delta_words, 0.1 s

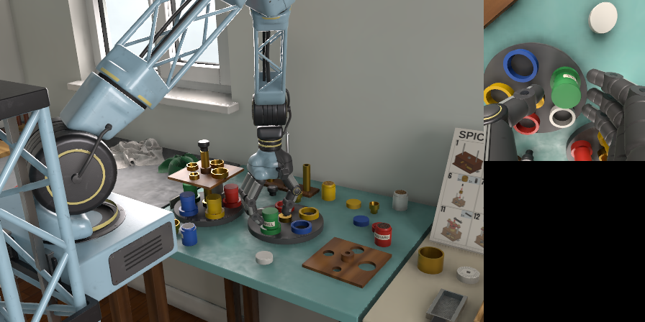R 43 636 1268, -2 100 -1, -96 -2 -28, 65, tips 0 -43 176, 30 40 178, 0 45 178, -30 40 178. Camera 713, -2 36 93, 100 5 0

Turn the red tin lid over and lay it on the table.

R open 1t500498500i500503500m500498500r500502500
